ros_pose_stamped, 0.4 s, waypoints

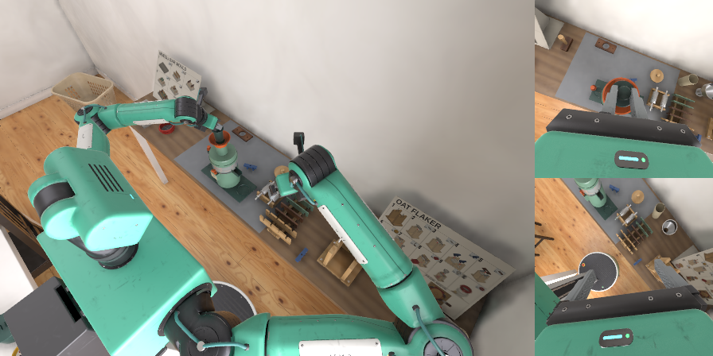R 454 -140 541, 20 32 -93, 86 -50 1, 110. L 575 349 383, 57 11 -82, 20 -98 0, 23. Base. Camera 115 -367 1158, 42 40 -81, 67 -74 -1
right_pose: {position: {x: 0.4539, y: -0.1397, z: 0.5405}, orientation: {x: -0.851, y: -0.489, z: -0.168, w: 0.092}}
right_gripper: {position: 0.1100}
left_pose: {position: {x: 0.5747, y: 0.3490, z: 0.3833}, orientation: {x: -0.948, y: -0.096, z: -0.301, w: 0.030}}
left_gripper: {position: 0.0233}
base: {forward: 0.0000, left: 0.0000, turn_left: 0.000}

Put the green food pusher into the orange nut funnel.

right_pose: {position: {x: 0.4536, y: -0.1396, z: 0.5406}, orientation: {x: -0.851, y: -0.489, z: -0.168, w: 0.093}}
left_pose: {position: {x: 0.5734, y: 0.3471, z: 0.3647}, orientation: {x: -0.948, y: -0.096, z: -0.301, w: 0.030}}
left_gripper: {position: 0.0000}
base: {forward: 0.0001, left: -0.0001, turn_left: 0.000}
